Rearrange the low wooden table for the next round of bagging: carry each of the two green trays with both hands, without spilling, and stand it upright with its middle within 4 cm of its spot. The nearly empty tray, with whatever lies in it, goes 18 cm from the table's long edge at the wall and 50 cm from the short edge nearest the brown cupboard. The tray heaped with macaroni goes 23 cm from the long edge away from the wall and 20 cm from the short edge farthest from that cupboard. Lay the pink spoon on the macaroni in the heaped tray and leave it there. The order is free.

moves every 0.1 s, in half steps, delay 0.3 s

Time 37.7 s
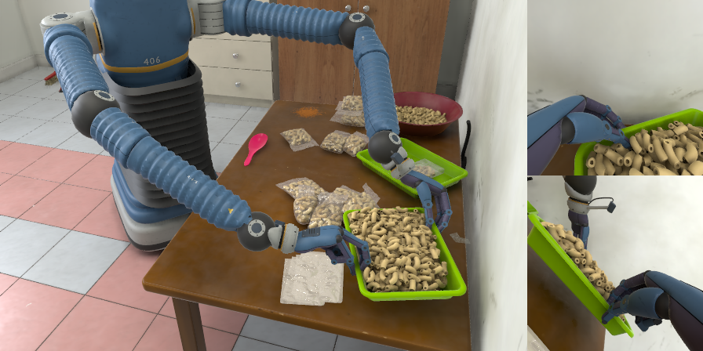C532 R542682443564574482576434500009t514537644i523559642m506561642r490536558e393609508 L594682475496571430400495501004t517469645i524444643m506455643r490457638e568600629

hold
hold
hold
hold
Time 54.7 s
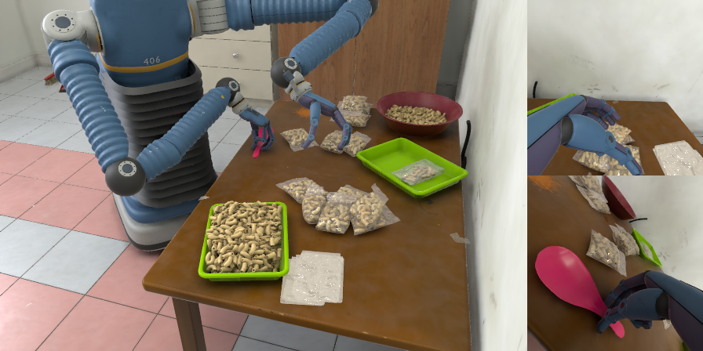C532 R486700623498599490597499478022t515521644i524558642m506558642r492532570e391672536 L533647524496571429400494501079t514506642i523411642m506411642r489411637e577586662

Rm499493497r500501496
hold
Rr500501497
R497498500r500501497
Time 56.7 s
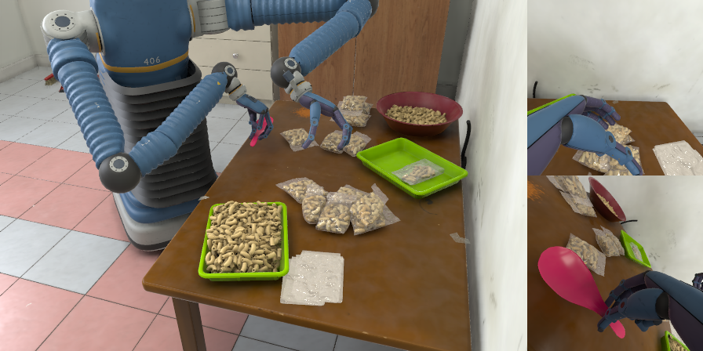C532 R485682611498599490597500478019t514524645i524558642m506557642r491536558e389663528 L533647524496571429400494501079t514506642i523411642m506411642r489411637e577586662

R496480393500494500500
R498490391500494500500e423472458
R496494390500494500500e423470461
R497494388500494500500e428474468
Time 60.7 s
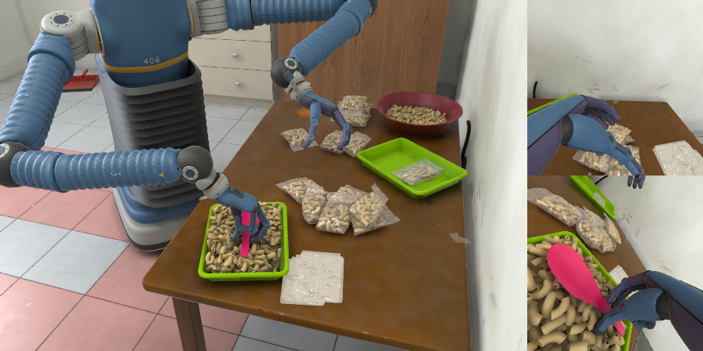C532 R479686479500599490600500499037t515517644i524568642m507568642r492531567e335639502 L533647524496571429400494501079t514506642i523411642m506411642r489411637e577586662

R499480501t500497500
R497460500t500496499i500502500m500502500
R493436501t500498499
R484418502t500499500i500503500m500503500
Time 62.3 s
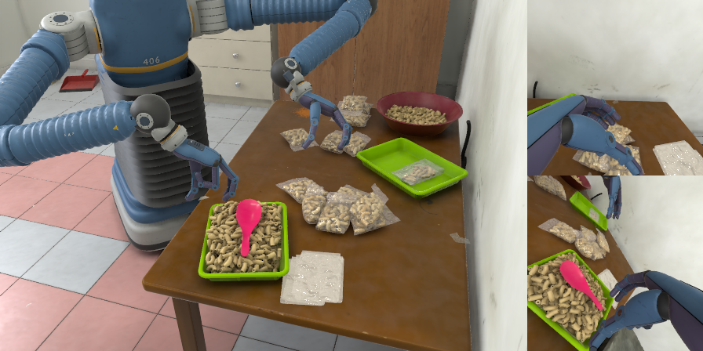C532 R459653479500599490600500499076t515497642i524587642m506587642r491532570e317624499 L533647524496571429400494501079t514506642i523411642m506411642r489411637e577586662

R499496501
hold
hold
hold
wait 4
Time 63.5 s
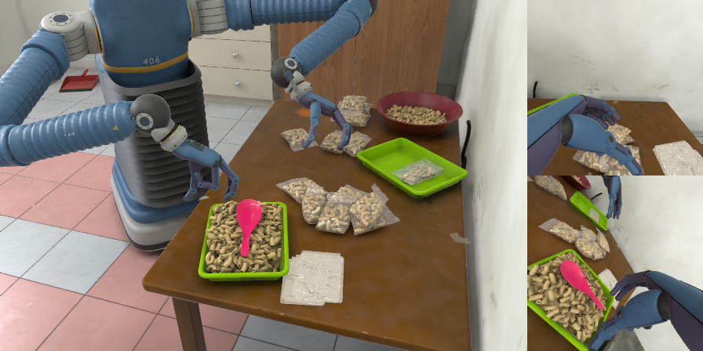C532 R459654479500599490600500499079t515495642i524589642m506589642r491532570e317624499 L533647524496571429400494501079t514506642i523411642m506411642r489411637e577586662

hold
hold
hold
hold
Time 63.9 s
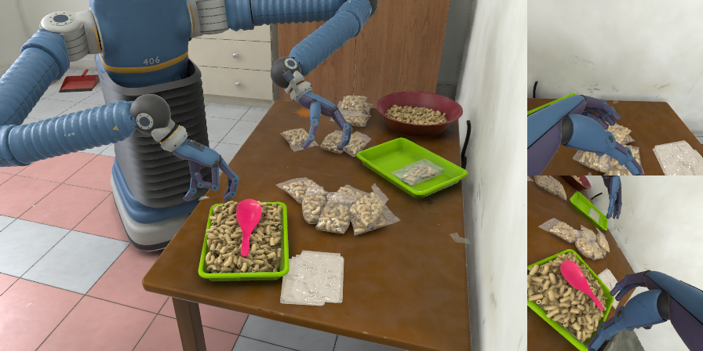C532 R459654479500599490600500499079t515495642i524589642m506589642r491532570e317624499 L533647524496571429400494501079t514506642i523411642m506411642r489411637e577586662

done
